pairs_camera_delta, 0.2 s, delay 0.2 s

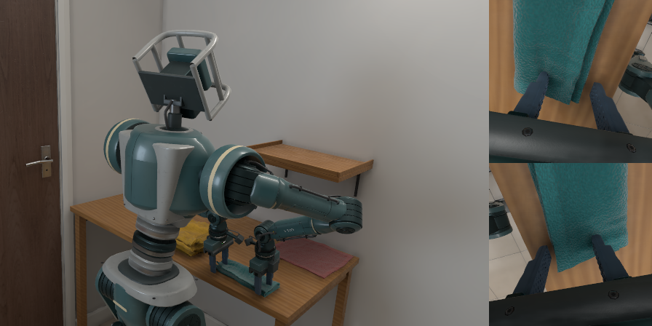R 65 415 1365, -2 94 34, 63 -26 74, 52. L -93 375 1485, 0 94 35, -63 27 -73, 52. Base. Camera 754, 8 -97 -24

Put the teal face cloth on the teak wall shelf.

R: position x=+0 y=+3 z=+1 grip=-5 | L: position x=+0 y=+4 z=+2 rotation rx=+0.0 ry=-0.3 rz=-0.1 grip=-5 | base forward=+0 left=+0 turn_left=+0.0
